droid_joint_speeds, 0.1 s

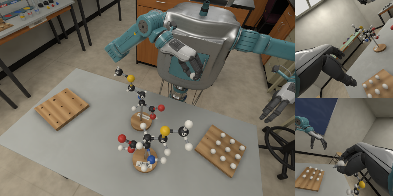R joints 82 22 -41 104 80 -70 24, 460 33 434, -1 52 -86, 55 71 43, 18, tips 16 30 124, 24 64 125, 7 64 126. L joints 119 101 -99 131 87 -43 12, 425 340 319, 36 -19 -91, -85 34 -41, 88, tips 15 5 125, 24 -98 125, 6 -98 125. Torso joints 353. Base. Camera 899 14 779, -61 -19 -77, -36 93 5

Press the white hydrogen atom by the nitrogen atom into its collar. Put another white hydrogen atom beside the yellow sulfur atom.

[0.09, 0.37, 0.37, -0.66, 0.73, -0.52, -0.01, 0.96, 0.000, 0.000, 0.000, 0.000, 0.000, 0.000, 0.000, 0.000, 0.000, 0.00, -0.02, 0.01, 0.01, -0.01, -0.01, 0.03, 0.08, 0.000, 0.000, 0.000, 0.000, 0.000, 0.000, 0.000, 0.000, 0.000, 0.000, 0.000, 0.000, 0.00]
